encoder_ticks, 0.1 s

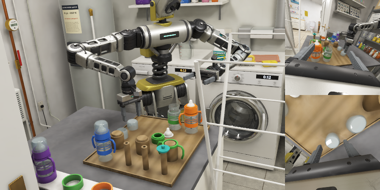R joints 76 82 -95 122 -102 74 29, 327 -344 71, 0 0 -100, 22 -98 0, 69. L joints 40 50 -72 123 1 4 -129, 376 -17 195, 33 -94 -1, -94 -33 0, 110. Torso joints 473. Base. Camera 1519 -789 655, -86 37 -36, 42 91 -8
2907,2983,965,3438,883,2895,2379,69,2502,2622,1225,3442,2062,2088,579,110,473,0,0,2048

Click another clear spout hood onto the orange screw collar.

2879,2965,950,3421,856,2866,2388,69,2502,2622,1226,3443,2062,2088,579,110,473,0,0,2048
